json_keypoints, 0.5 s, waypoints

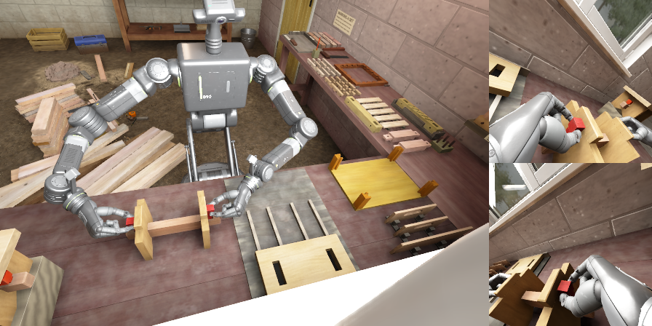R 584 -348 129, 2 89 -46, 100 -2 -1, 9, tips 18 29 124, 16 60 125, 6 45 62, -10 43 56, -22 42 51. L 584 -96 127, -1 -97 -26, -100 0 1, 8, tips 18 -30 124, 16 -61 125, 7 -45 63, -10 -43 56, -22 -42 51. Base. Camera 983 -146 792, -64 22 -73, 24 97 8
{"right": {"points": [582.1, -454.5, 183.6, 569.8, -347.5, 128.8, 598.3, -348.2, 128.4], "thumb": [17.9, 28.7, 124.0], "index": [15.6, 59.8, 125.3], "middle": [6.4, 44.7, 62.5], "ring": [-10.0, 43.1, 55.8], "little": [-21.9, 41.9, 51.1]}, "left": {"points": [585.0, 20.1, 158.3, 570.2, -95.6, 127.1, 598.5, -95.7, 126.9], "thumb": [18.2, -29.6, 124.1], "index": [15.9, -60.8, 125.4], "middle": [6.9, -45.0, 63.0], "ring": [-10.0, -42.9, 56.0], "little": [-22.1, -42.0, 50.6]}, "base": [0.0, 0.0, 0.000]}

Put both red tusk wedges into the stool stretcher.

{"right": {"points": [581.2, -454.1, 178.6, 568.1, -347.3, 123.4, 598.4, -348.1, 122.8], "thumb": [18.5, 27.2, 124.2], "index": [15.5, 61.3, 125.4], "middle": [6.3, 44.9, 63.2], "ring": [-10.1, 43.4, 55.6], "little": [-21.6, 41.9, 51.2]}, "left": {"points": [584.7, 20.1, 156.4, 569.3, -95.7, 125.3, 599.5, -95.6, 124.7], "thumb": [18.2, -28.6, 124.1], "index": [15.8, -62.6, 125.5], "middle": [6.8, -45.1, 63.0], "ring": [-10.1, -43.2, 55.9], "little": [-21.7, -42.1, 50.5]}, "base": [-0.1, 0.8, 0.000]}
